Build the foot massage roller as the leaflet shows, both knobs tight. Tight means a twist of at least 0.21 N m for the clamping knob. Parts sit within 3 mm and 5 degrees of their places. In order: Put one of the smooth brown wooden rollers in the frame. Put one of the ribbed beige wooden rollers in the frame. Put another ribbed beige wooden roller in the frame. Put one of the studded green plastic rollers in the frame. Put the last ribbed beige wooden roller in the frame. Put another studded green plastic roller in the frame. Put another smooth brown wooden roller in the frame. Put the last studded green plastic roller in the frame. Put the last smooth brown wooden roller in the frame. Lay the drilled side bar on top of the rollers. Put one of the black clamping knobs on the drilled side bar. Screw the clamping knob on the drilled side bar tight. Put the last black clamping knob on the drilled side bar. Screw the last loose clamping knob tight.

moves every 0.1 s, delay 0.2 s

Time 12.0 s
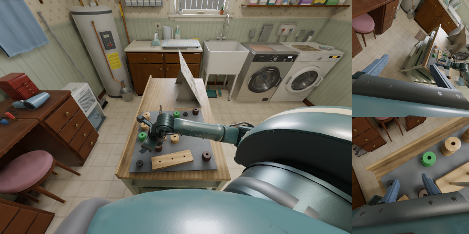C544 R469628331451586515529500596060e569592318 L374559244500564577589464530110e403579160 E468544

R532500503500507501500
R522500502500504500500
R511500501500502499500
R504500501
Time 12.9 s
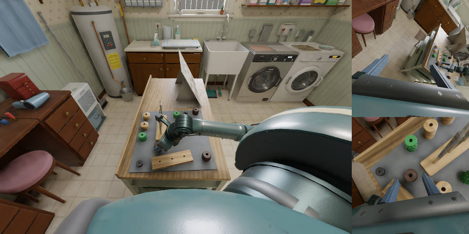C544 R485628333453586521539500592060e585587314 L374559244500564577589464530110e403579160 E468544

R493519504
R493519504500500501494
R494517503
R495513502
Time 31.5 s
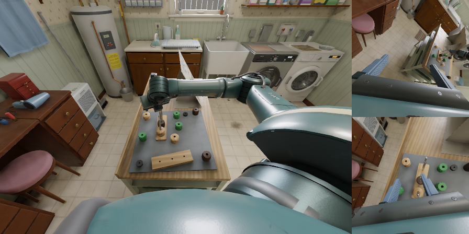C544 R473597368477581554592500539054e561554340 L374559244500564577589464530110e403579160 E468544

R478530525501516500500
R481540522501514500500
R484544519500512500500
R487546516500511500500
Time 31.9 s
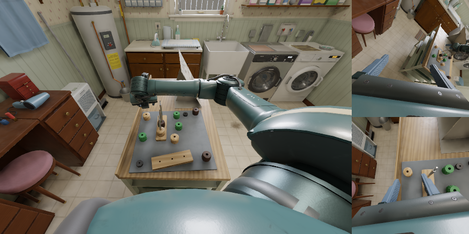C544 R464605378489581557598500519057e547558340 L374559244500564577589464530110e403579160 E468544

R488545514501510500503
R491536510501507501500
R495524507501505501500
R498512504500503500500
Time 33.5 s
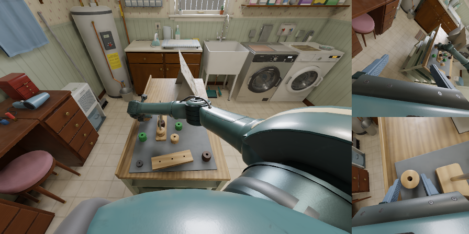C544 R457639390501581559600500499054e523572329 L374559244500564577589464530110e403579160 E468544

hold
R499499500500500500481
hold
hold
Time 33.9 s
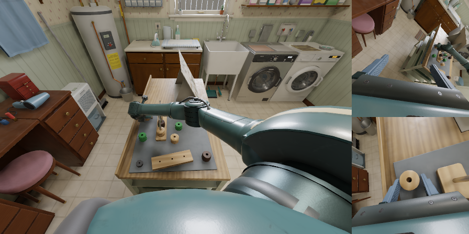C544 R457640391501581559600500499054e522572329 L374559244500564577589464530110e403579160 E468544

hold
hold
hold
R500488498
R500475496500499500500
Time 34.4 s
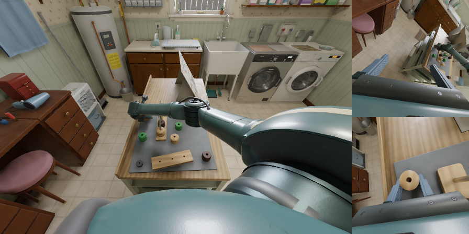C544 R457640391501581559600500499041e522572329 L374559244500564577589464530110e403579160 E468544

R499465496500496500500
R499463497500491500500
R498464498500486500500
R498467498500483500500
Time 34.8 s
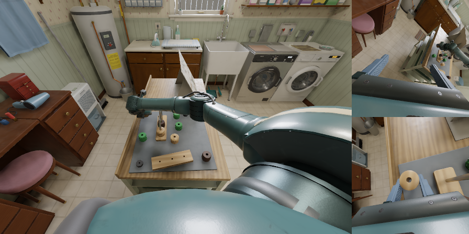C544 R457626389497581559600500506041e529567334 L374559244500564577589464530110e403579160 E468544

R497469499500482500500
R497469500500481500500
R498468499500481500500
R499467499500481500500
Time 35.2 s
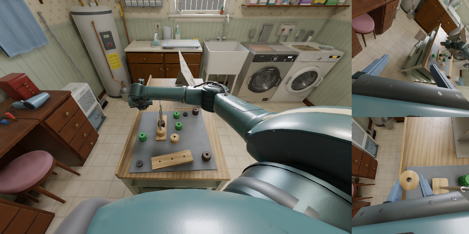C544 R456613388481581556595500532041e538561338 L374559244500564577589464530110e403579160 E468544

R500468499500481500500
R502470499500481500500
R505475499500482500500
R508478499500481500500
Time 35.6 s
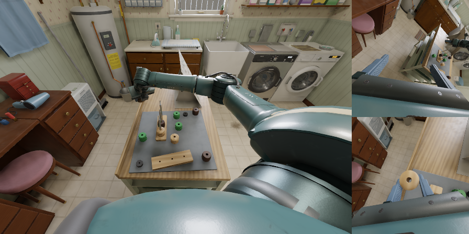C544 R456600388468581549584500554041e545556340 L374559244500564577589464530110e403579160 E468544

R511483498500481499500
R513487499500481500500
R515493499500481500500
R518496499500481500500
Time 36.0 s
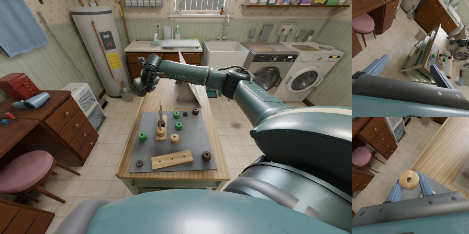C544 R460591387456581539566500576041e554552341 L374559244500564577589464530110e403579160 E468544

R521499498500481500500
R523502498500481500500
R524504499500481499500
R526506499500481499500
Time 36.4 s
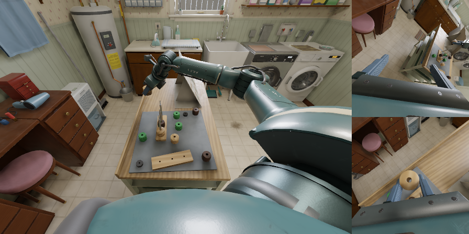C544 R468590387446581525542500591041e563552340 L374559244500564577589464530110e403579160 E468544

R528507499500481500500
R530509499500481500500
R531510498500481500500
R530511498500482499500
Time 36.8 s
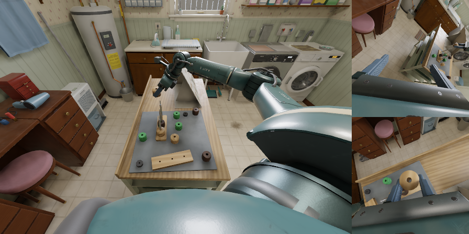C544 R481593386441581506511500599041e573553337 L374559244500564577589464530110e403579160 E468544

R525510499501486499500
R517507499500490500500
R509504500500495500500
R504502500500498499500
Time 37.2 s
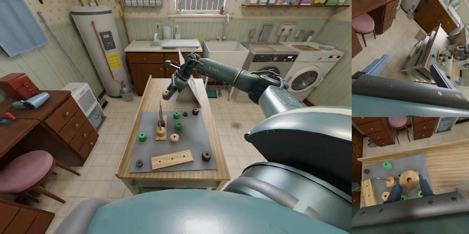C544 R492597386441581494490500600041e577555336 L374559244500564577589464530110e403579160 E468544

hold
hold
hold
hold
hold
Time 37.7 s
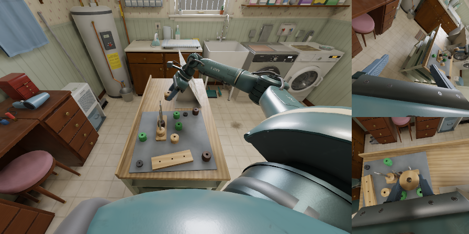C544 R493597386442581493488500599041e577555336 L374559244500564577589464530110e403579160 E468544

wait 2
R489501499
R478502498
R473504497
R475505498
R485510499e489502503
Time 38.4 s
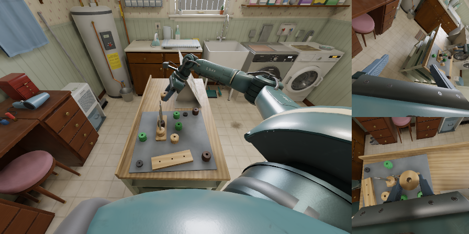C544 R485598385442581493488500599041e572556337 L374559244500564577589464530110e403579160 E468544

R495514500e496502501
R500516500
R500515499
R500512500
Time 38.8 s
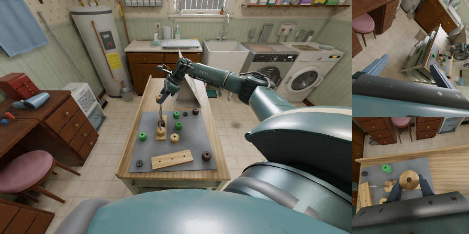C544 R481604385442581493488500599041e568557338 L374559244500564577589464530110e402579160 E468544

R500509500
R500506500
R500502500
hold
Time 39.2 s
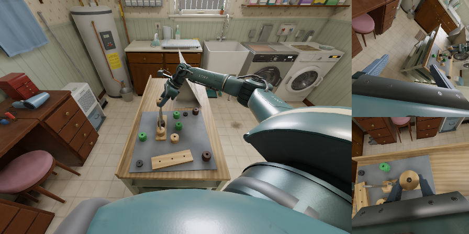C544 R481608385442581493488500599041e568558337 L374559244500564577589464530110e403579160 E468544

hold
R500510500
R500522500
R500533500
R500538500
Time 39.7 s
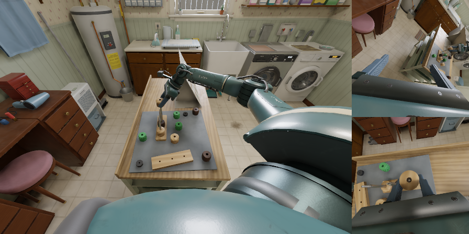C544 R481611385442581493488500599041e567560337 L374559244500564577589464530110e403579160 E468544

R500541500
R500539501
R500531500
R500521500
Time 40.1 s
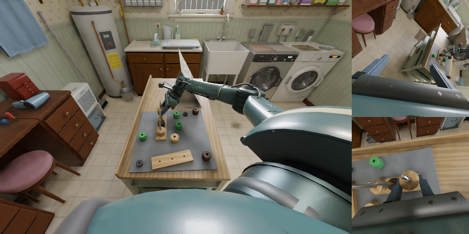C544 R481625385442581493488500599041e565565336 L374559244500564577589464530110e403579160 E468544

R500511500
R500505501500500500510
R500501500500500500509
hold
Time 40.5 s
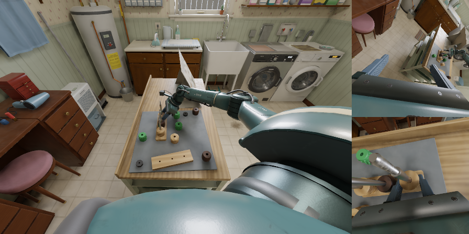C544 R481635385442581493488500599041e561570335 L374559244500564577589464530110e403579160 E468544

hold
hold
hold
R507492501
R514483502
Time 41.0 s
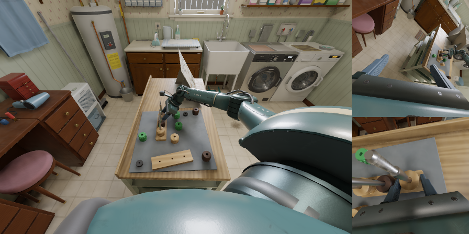C544 R481635385442581493489500599050e561570335 L374559244500564577589464530110e403579160 E468544

R519481503500502500500
R520485504500505499503
R519490505500510498500
R517494506500515497500
